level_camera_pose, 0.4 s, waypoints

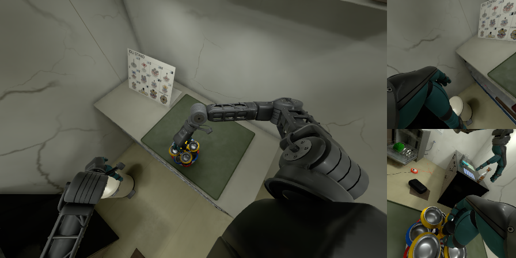R -51 661 237, 1 100 1, -80 1 -60, 36, tips 15 21 125, 24 72 125, 6 73 125, -10 40 66. L -346 567 96, 0 100 0, 76 0 -64, 96, tips 15 12 123, 21 -106 124, 4 -106 125, -13 -107 122. Base. Camera 1674, 0 89 45, 100 0 0
R487665309501600501420501440036t500500500i500500500m500500500r500500500 L414642274500600500576500436096t500500500i500500500m500500500r500500500 B500500500

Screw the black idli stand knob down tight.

R487665309500600500501500400035t500501500m500499500 L413642274500600500576500436096
